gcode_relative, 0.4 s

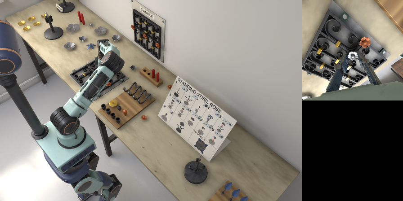R 455 327 51, -12 9 -99, -60 -80 0, 35. Base. Camera -169 -832 1468, 41 45 -80, 73 -68 0

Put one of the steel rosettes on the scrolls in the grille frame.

G91 G1 X0.0 Y0.0 Z0.0 A0.0 B0.0 C0.0 S44.7
